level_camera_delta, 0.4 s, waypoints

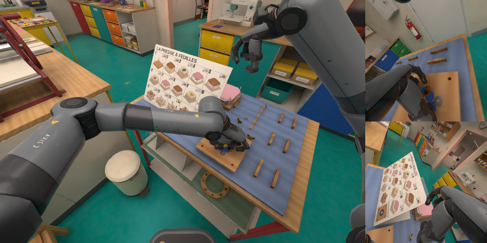R 195 205 433, 0 100 1, -18 -1 98, 25, tips 17 18 107, 27 75 109, 6 44 75, -13 40 67. L 190 482 301, 0 100 0, -100 0 0, 30, tips 18 -12 108, 27 -75 109, 6 -44 74, -13 -40 67. Base. Head 0 47. Camera 520, 0 73 68, 100 0 0

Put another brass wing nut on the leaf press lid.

R500501501500500500499t500500500i500500500m500500500r500500500 L500492500500500499493t499493499i500504498m500500499r500500500 B500500500 E501500
